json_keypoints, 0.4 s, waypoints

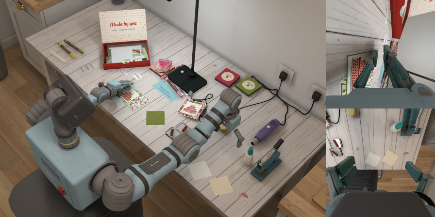R 569 -212 218, 6 0 -100, 0 -100 0, 120. L 586 431 28, 88 17 -44, 41 17 90, 14. Camera -310 -784 1527, 46 49 -75, 73 -69 0
{"right": {"points": [561.9, -211.6, 338.1, 569.4, -141.7, 218.3, 569.2, -281.7, 218.4]}, "left": {"points": [480.3, 410.5, 80.2, 593.5, 433.5, 43.3, 579.4, 427.7, 12.5]}}

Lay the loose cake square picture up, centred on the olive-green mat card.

{"right": {"points": [562.1, -211.6, 338.0, 569.6, -141.7, 218.1, 569.4, -281.7, 218.2]}, "left": {"points": [470.3, 410.8, 72.8, 583.5, 433.9, 35.9, 569.4, 428.1, 5.1]}}
